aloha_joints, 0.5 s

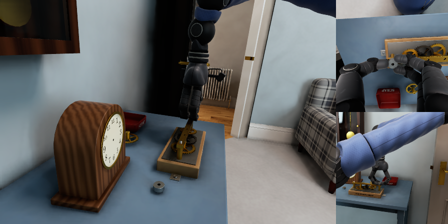R joints 121 40 -120 126 -69 13 78, 616 -196 81, 0 0 -100, -7 100 0, 10, tips 0 -18 158, 15 13 159, -15 14 159. Torso joints 540. Base. Camera 443 401 299, 38 -87 -32, -91 -42 7
[2.110, 0.703, -2.099, 2.206, -1.205, 0.223, 1.370, 0.06, 0.000, -0.018, 0.158, 0.015, 0.013, 0.159, -0.015, 0.014, 0.159, 0.540, 0.000, 0.000, 0.000]

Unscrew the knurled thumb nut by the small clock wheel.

[2.138, 0.687, -2.140, 2.206, -1.170, 0.227, 0.413, 0.00, 0.000, -0.007, 0.152, 0.015, 0.005, 0.155, -0.015, 0.005, 0.155, 0.540, 0.000, 0.000, 0.000]
